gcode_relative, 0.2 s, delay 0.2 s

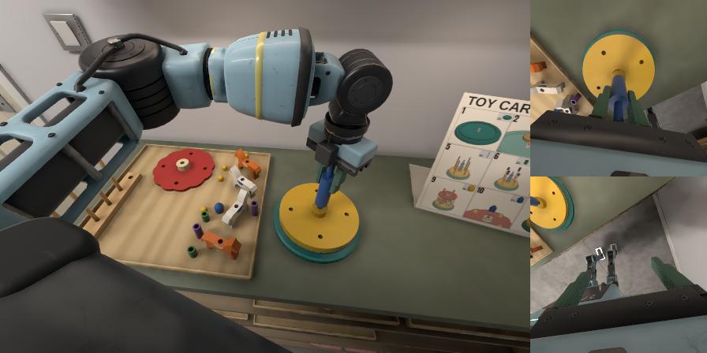R 300 -246 364, 0 0 -100, 0 -100 0, 110. L 510 29 155, 0 0 -100, -48 -88 0, 28. Base. Head 23 46. Camera 177 31 488, 64 27 -72, 39 -92 0

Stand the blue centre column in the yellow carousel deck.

T2 G91 G1 X0.0 Y0.0 Z-4.5 A0.0 B0.0 C0.0 S18.3
